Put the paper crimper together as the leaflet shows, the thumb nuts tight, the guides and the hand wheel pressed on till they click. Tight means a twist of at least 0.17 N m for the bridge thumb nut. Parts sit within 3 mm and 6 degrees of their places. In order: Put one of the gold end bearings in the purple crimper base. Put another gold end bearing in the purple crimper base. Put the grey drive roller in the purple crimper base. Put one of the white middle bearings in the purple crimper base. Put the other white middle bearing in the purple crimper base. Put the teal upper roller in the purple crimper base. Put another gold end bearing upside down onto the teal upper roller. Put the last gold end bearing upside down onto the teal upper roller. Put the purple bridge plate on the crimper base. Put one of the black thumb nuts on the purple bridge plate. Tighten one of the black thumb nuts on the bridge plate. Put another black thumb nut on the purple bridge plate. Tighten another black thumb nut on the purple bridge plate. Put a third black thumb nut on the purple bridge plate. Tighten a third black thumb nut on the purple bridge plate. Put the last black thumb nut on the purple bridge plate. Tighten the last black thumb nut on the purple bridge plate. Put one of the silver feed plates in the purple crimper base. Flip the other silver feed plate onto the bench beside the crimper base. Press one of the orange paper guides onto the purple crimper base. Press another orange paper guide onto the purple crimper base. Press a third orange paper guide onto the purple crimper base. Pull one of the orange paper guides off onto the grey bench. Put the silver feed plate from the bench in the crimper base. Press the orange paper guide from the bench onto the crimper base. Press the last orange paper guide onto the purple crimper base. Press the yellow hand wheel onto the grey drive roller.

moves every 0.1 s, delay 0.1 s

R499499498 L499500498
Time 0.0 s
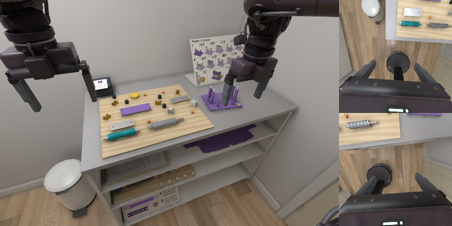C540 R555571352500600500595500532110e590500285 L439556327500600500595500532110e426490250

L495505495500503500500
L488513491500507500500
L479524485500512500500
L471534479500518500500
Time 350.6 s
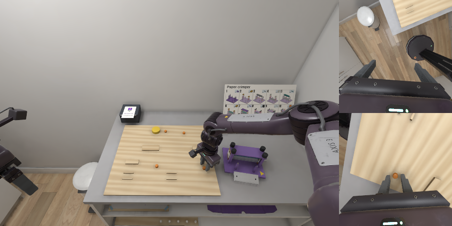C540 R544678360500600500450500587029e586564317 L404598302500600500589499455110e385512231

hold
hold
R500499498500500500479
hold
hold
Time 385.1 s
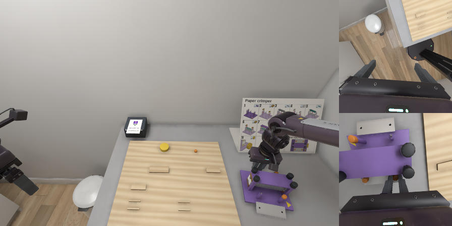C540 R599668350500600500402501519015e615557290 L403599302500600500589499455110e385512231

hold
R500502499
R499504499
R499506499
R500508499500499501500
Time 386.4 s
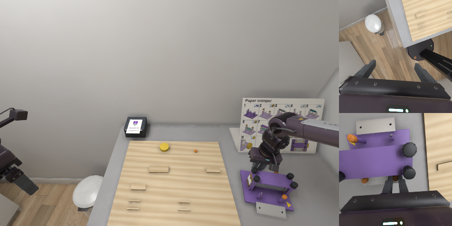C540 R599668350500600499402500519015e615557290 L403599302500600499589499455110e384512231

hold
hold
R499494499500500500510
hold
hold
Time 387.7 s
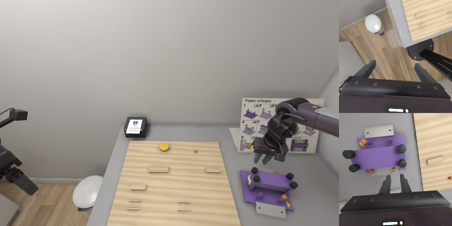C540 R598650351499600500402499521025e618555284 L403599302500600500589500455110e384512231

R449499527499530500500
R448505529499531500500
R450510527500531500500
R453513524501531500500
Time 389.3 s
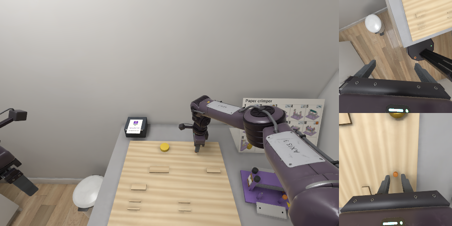C540 R536674386500600500502500600031e562572323 L404599302500600500589499455110e385512230

R501499499
hold
R501502498
R501509498
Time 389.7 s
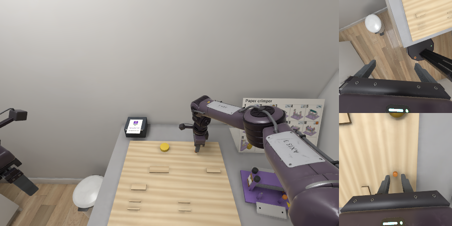C540 R537674386500600500502500600031e562572323 L404599302501600500589499455110e385512230

R501514498500500501500
R501514498
R501509498
hold
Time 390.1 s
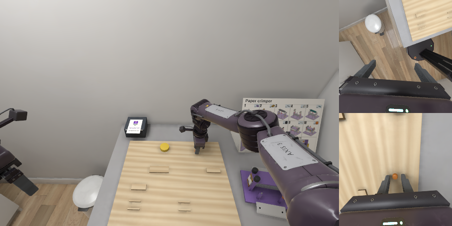C540 R537680386499600500502500600031e558575323 L404599302500600500589499455110e385512230

hold
R501498497500500500477
hold
hold
hold
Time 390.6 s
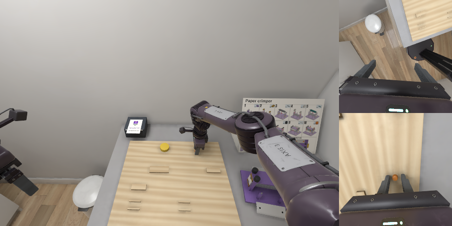C540 R537681386499600500502500600031e557576323 L404599302500600500589499455110e385512230

hold
hold
hold
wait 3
R502499496
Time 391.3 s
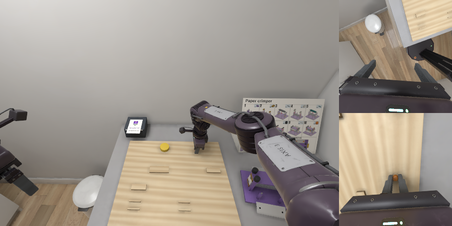C540 R537681386499600500502500600015e557576323 L404599302500600500589499455110e385512230

hold
R502499497
hold
hold
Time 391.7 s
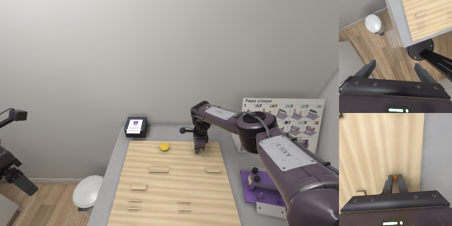C540 R537681386499600500502500600015e558576323 L404599302500600500589499455110e385512230

R500499497500500500515
hold
hold
hold
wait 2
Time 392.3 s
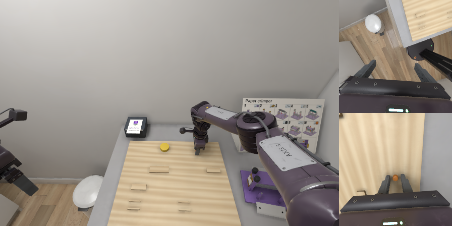C540 R537681386499600500502500600030e558576322 L404599302500600500589499455110e385512230

hold
R501489498
R501475498
R501459498
R501447497
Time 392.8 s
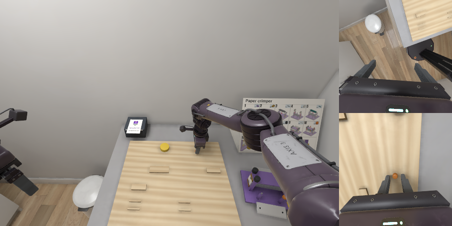C540 R537676386499600500502500600030e562573323 L404599302501600500589499455110e385512230

R495443494500502500500e515469502
R486445489500505500503e509467502
R472461480499510500500e499472502
R458482471499517500504e490481502
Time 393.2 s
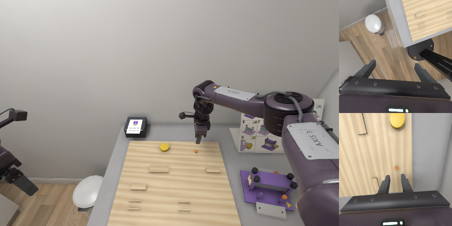C540 R534653384499600501505499600030e571559323 L404599302500600500589499455110e385512230

R450495467499520499500e482492504 Le501500503
R448498466499521500506e477495505 Le501500503
R448499466500521500500e474497505
R449500466500521500500e471497505
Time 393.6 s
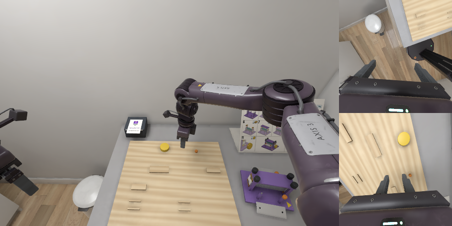C540 R514648371500600500533500594036e567553324 L404599302501600500589499455110e385512230

R449499466500520500500e468500505
R450499466500520500503e465500503
R451500467500520501500e463500500
R454500469500519501500e462501499
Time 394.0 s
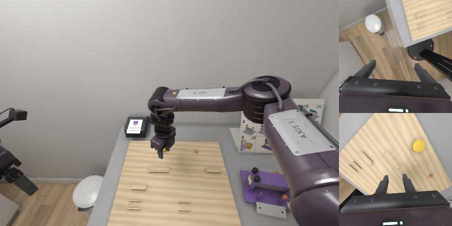C540 R491648356500600501560499580039e554552326 L404599302500600500589499455110e385512231

R464499475499515500500e468502498 Le501499504
R477499484500510500500e478502498
R490500491500505500500
hold
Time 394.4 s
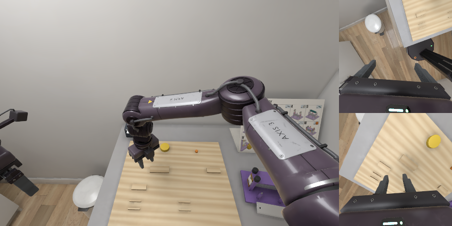C540 R475648346501600500577499564039e542552325 L404599302501600499589499455110e386512231

hold
hold
hold
R500499499
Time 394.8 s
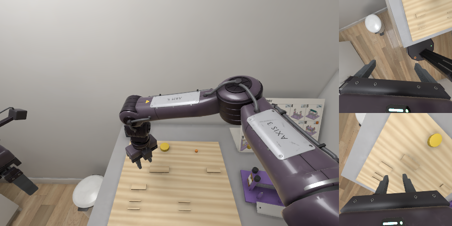C540 R474648345500600500578500563039e540552325 L404598302500600500589499455110e385512231

B500500499
B500499493
B500497483
B501494472
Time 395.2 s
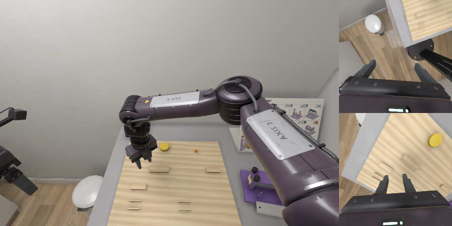C540 R474647345500600500578500563039e541552325 L404599302501600500589499455110e386512231

B501492462
B501491452
R503500500 B500490444
B501488438
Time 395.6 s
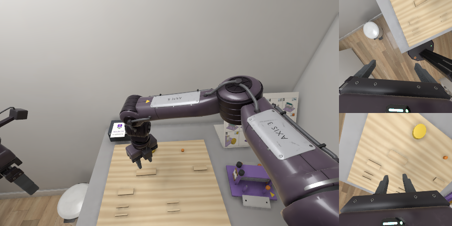C540 R474648346500600500578500563039e541552325 L404598302501600500589499455110e386512231

B501487432
B501486427
B500485423
B501485422
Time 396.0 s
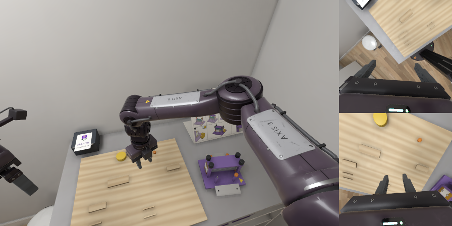C540 R474648345500600500577500563039e541552325 L404598302501600500589499455110e386512230

B501485422
B501485423
B500486426
B500487431
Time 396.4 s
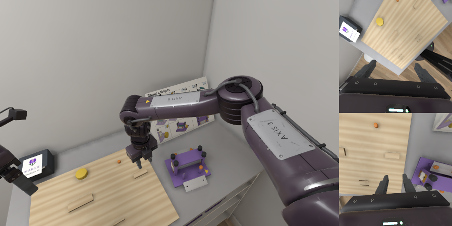C540 R474648345500600500578500563039e541552325 L404598302501600499589499455110e385512230

B501488437
B501489444
B501491451
B500493460
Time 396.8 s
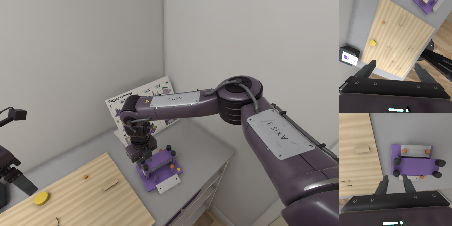C540 R474648345500600500577500563039e540552325 L404598302500600500589499455110e385512230

B500494470
B500496481
B501498491
hold
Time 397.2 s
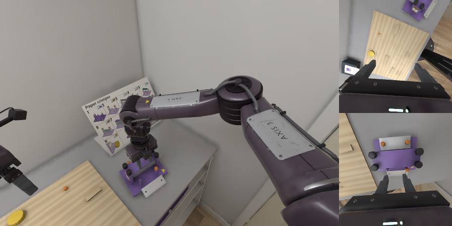C540 R474648345500600500577500563039e540552325 L404598302500600499589499455110e385512230

hold
hold
hold
hold
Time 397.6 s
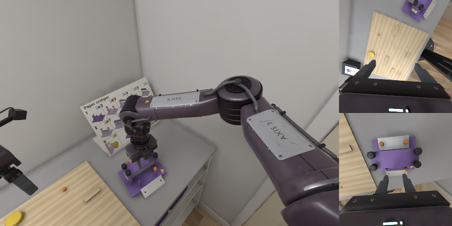C540 R474648345500600500577500563039e541552325 L404599302501600500589499455110e386512230

R504503501
R506507503500501500500
R505506502
hold
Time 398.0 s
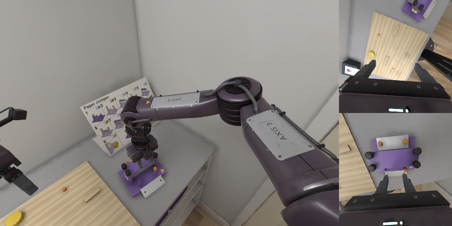C540 R475649346500600500578500563039e541553325 L404598302501600500589499455110e385512231

hold
hold
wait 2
R502499500
R502499501
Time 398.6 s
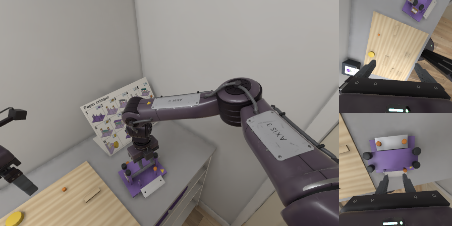C540 R475650347500600500578500563039e541553325 L404598302501600500589499455110e386512231

hold
hold
hold
R501511498500500501500
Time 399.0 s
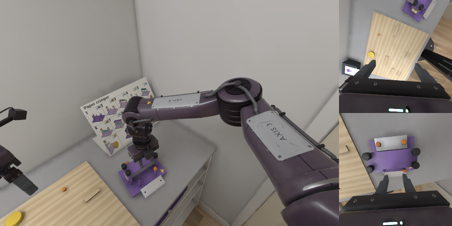C540 R475650347500600500578500563039e541553325 L404598302501600500589499455110e386512230

R500522497
R500525497
R499521499
R497513503
